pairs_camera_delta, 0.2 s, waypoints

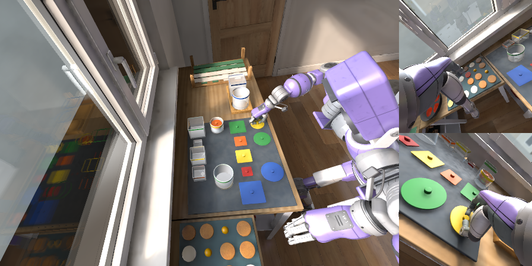R 347 -56 1156, 10 63 77, -99 16 -1, 3, tips 18 33 105, 19 60 107, 6 44 70, -10 41 62. L 290 246 498, 13 62 77, 99 -12 -8, 96, tips 15 12 123, 21 -106 124, 4 -106 125, -13 -107 122. Base. Camera 915, -13 -62 -77

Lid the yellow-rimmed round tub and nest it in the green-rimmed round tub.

R: position x=-7 y=-3 z=-4 grip=-3 thumb thumb_x=+1 thumb_y=+4 thumb_z=-1 index index_x=+1 index_y=-6 index_z=-2 middle middle_x=+0 middle_y=+0 middle_z=-3 ring ring_x=+0 ring_y=+0 ring_z=-3 | L: position x=+0 y=+0 z=+0 | base forward=+0 left=+0 turn_left=+0.0
